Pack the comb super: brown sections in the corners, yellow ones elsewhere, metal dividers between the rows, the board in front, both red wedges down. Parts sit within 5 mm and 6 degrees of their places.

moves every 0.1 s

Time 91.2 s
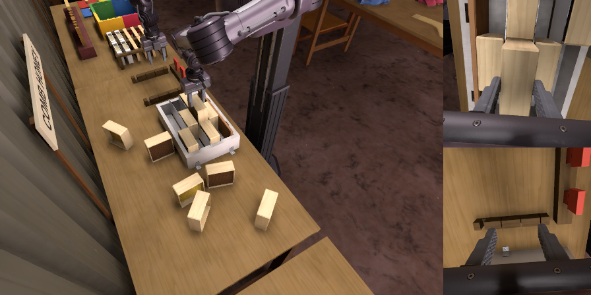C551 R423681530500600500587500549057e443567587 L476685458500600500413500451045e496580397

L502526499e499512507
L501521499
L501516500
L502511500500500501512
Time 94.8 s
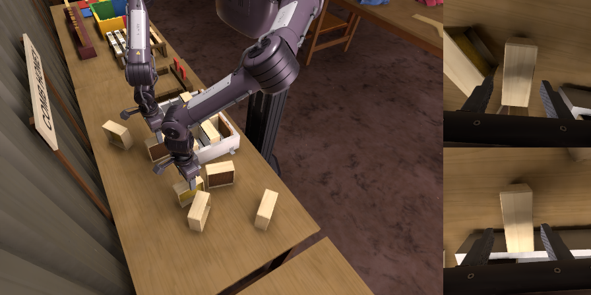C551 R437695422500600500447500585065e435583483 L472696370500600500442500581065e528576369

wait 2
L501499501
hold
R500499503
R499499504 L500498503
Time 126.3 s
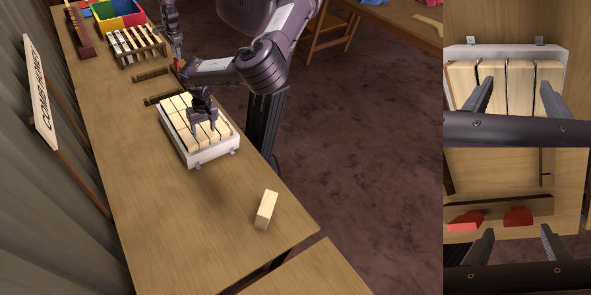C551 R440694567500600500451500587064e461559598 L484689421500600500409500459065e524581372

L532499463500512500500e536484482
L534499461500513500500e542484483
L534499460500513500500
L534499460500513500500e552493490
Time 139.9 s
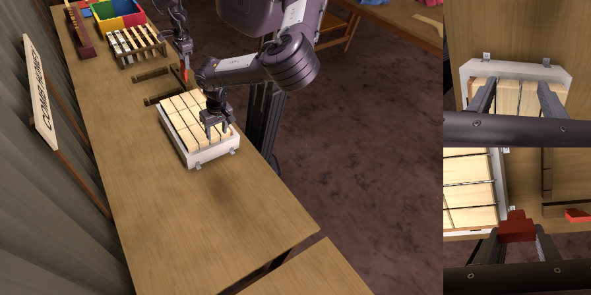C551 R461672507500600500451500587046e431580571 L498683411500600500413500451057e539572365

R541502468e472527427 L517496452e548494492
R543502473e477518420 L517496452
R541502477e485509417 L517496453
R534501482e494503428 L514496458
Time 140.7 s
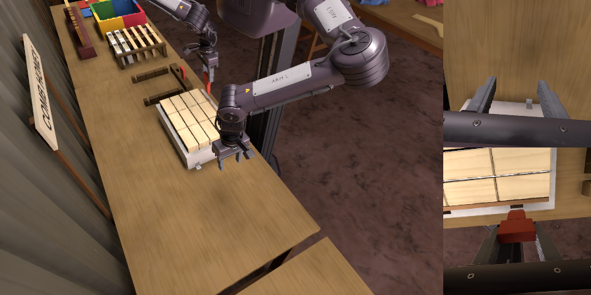C551 R486674490500600500451500587046e421589519 L509681377500600500413500451057e568569364

hold
hold
L500499501
hold
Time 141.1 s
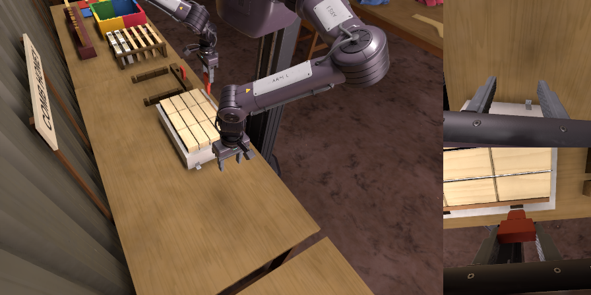C551 R486675490500600500452500587046e421589519 L509681376500600500413500451057e569568364

hold
R501500501
L500499502
L499499503
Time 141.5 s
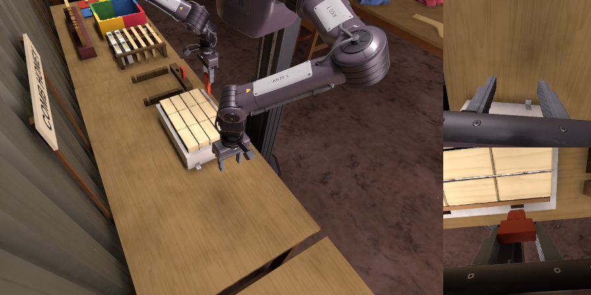C551 R487675490500600500452500587046e421589519 L509681376500600500413500451057e569568364

L499499503
hold
hold
R500507502e501498498
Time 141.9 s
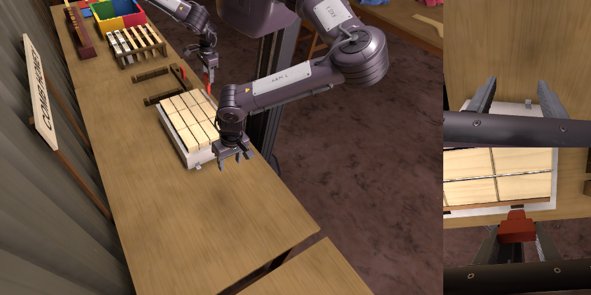C551 R487676490500600500452500587046e421589519 L509681377500600500413500451057e568569364

R500515502e502501499
R500520501
R500523502
R500521502
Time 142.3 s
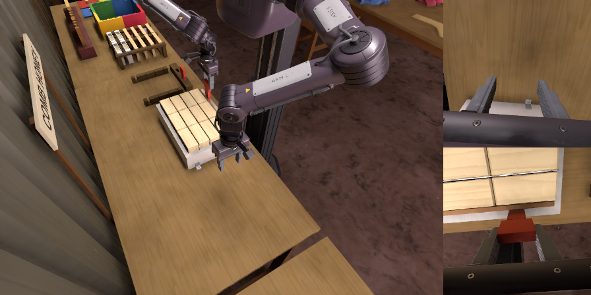C551 R487685490500600500452500587046e422592520 L509681377500600500413500451057e568569364

R501518501
R500516501
R500515501
R500516501
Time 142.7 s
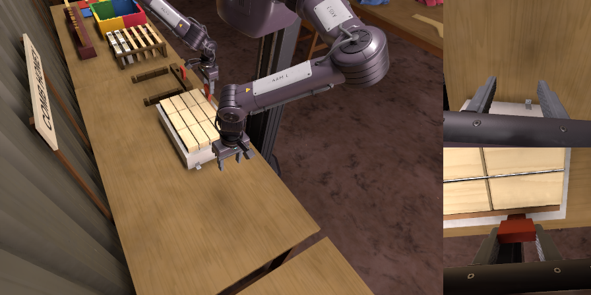C551 R487691490500600500451500587046e423595522 L509681377500600500413500451057e568569364

R500517501
R500517501500500500500
R500517501
R501517502
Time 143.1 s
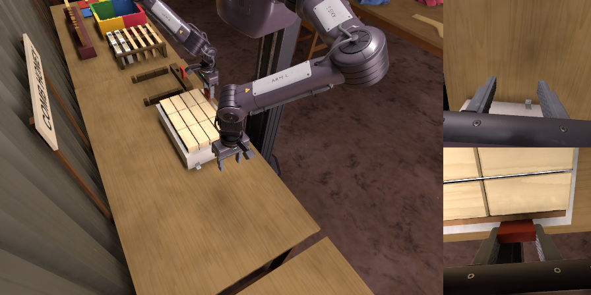C551 R486698490500600500451500587046e424598522 L509681377500600500413500451057e568569364

R501517502
R500516501
R500515501
R500513501
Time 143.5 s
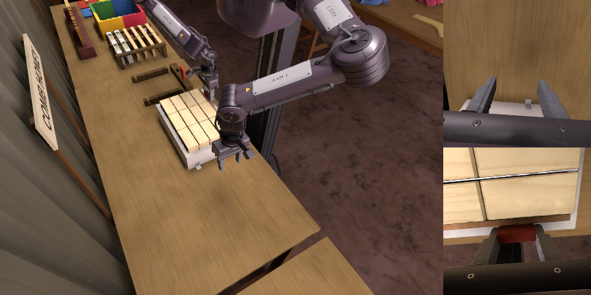C551 R486701490500600500451500587046e425599522 L509680377500600500413500451057e568569364

R500512501
R501508502
R501503502e500499497
R501502502
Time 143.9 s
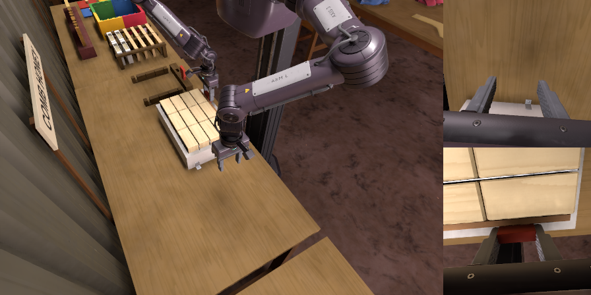C551 R486701490500600500451500587046e425599522 L509681377500600500413500451057e568569364

hold
hold
R501500502
R501498502
hold
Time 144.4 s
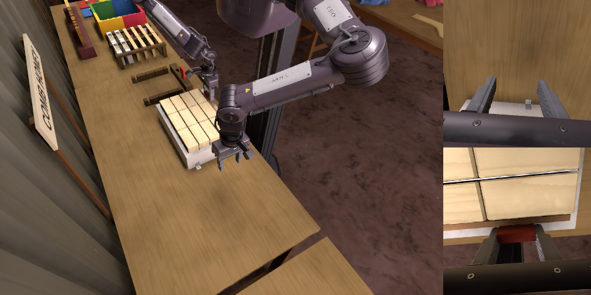C551 R486701490500600500451500587046e425599522 L509681377500600500413500451057e568569364

hold
R501503502
R501507502
hold
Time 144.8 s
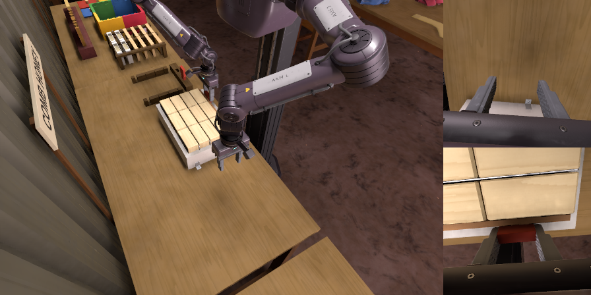C551 R486701490500600500451500587046e425599522 L509680377500600500413500451057e568568364

hold
R501506502
R501504502500500500512
hold
hold
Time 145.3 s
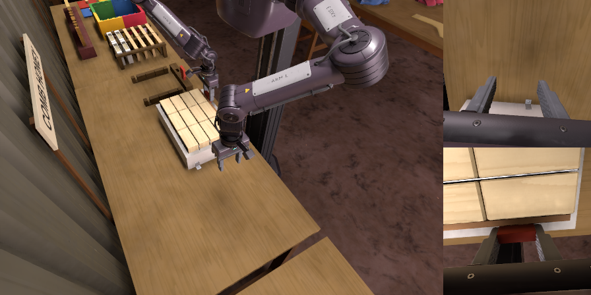C551 R486701490499600500451500587046e425599522 L509681377500600500413500451057e568569364

hold
hold
R500499500
R500497500
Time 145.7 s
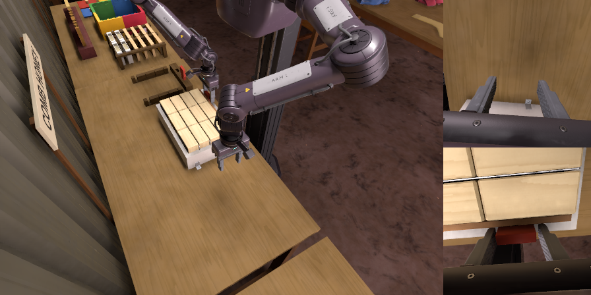C551 R487702490500600500451500587058e425599522 L509681377500600500413500451057e568569364

R500490501
R500481502500500500506
R497474503
R493473506
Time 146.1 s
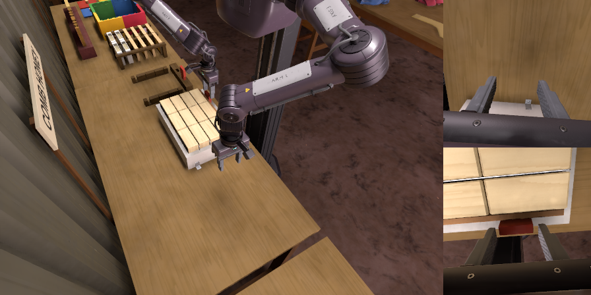C551 R486696490500600500451500587058e424596523 L509681377500600500413500451057e568568364

R486479512
R477488518
R469495524e494477552
R463498529e504481574
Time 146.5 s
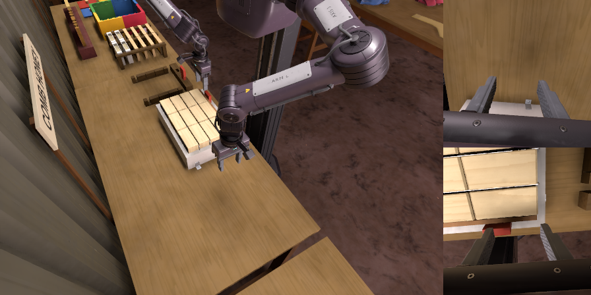C551 R476688497500600500451500587064e420587538 L509681377500600500413500451057e568568364

R462499535e514479581
R465499540e524477576
R471499544e533477571
R476499548500500500500e539474563
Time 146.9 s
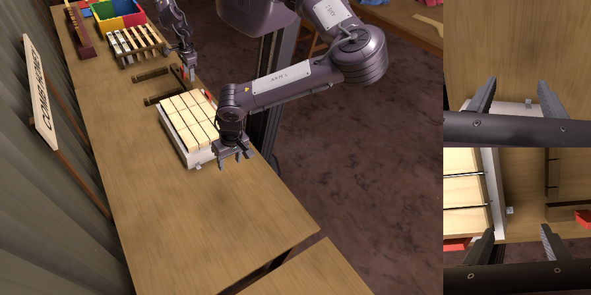C551 R461688514500600500451500587064e431578572 L509680377500600500413500451057e568568364

R482499550e543473555
R486499550
R488499548
R490500542
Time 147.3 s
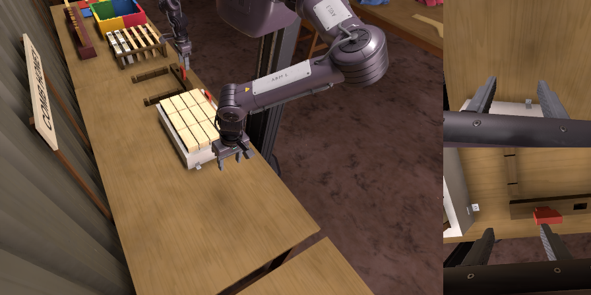C551 R454687536500600500451500587064e450566592 L509680377500600500413500451057e568569364

R493506533
R494512524
R497515515
R499514506
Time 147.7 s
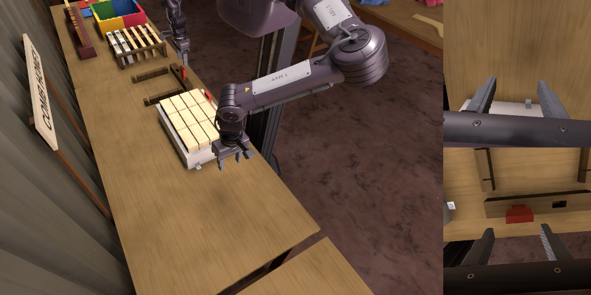C551 R451692547500600500451500587064e454562595 L509680377500600500413500451057e568569364

R501509502
hold
hold
R501499500
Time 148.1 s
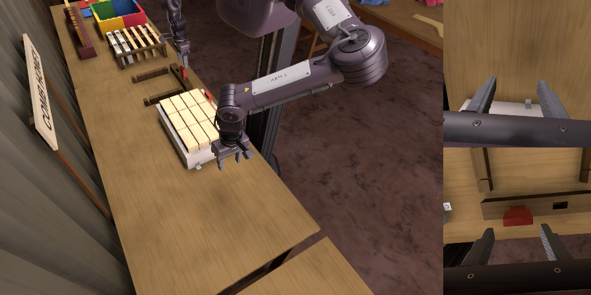C551 R451694548500600500451500587064e453563594 L509680377500600500413500451057e568569364

R501501500
R500507500
R499513502
R499517502
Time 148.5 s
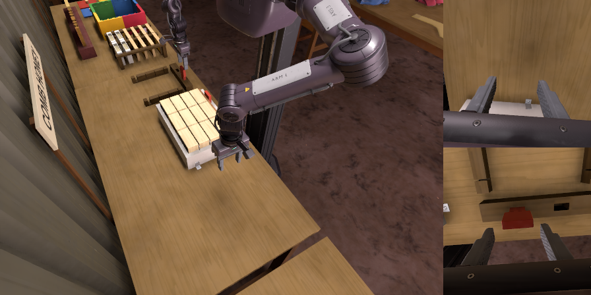C551 R450697548500600500451500587064e450565592 L509680377500600500413500451057e568569364

R500518501
R502517500
R502514500
R501507500
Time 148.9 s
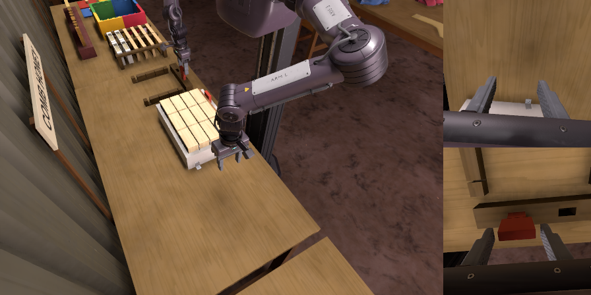C551 R450705548500600500451500587064e445570588 L509680377500600500413500451057e568569364

hold
R501499500
R501499500499500500460
R501500500499500500460
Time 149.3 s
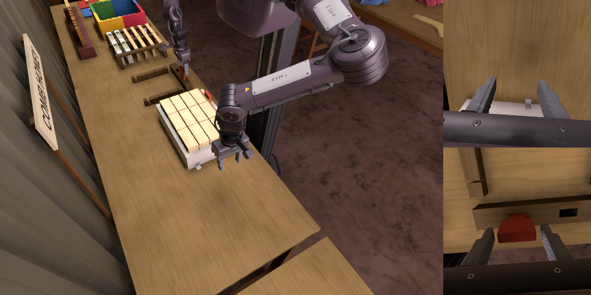C551 R450705548500600500451500587064e445571588 L509680377500600500413500451057e568569364

R501500501500500500460
R501499500500500500460
R501499500500500500490
R501500500500500500490
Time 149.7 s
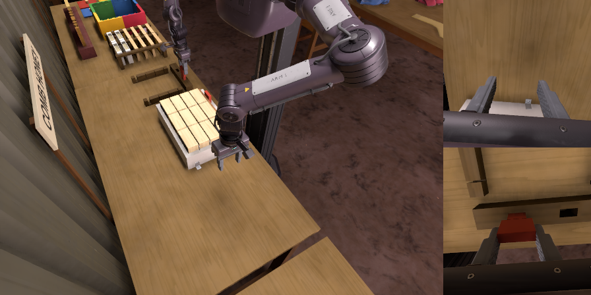C551 R450706548500600499451501587046e445571588 L509680377500600500413500451057e568569364

R501495500500500501490
R501485501
R501473501500500500500
R501461500
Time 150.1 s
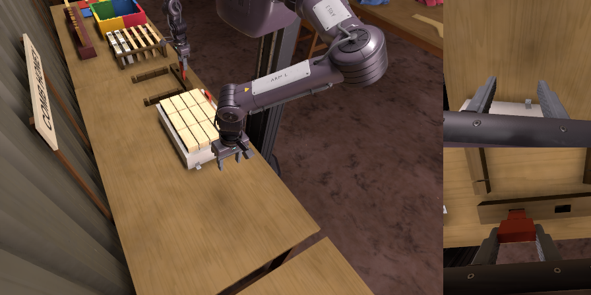C551 R450697548500600499451500587046e449566592 L508680377500600500413500451057e568569364

R501452499
R501448497
R502450489
R502455478
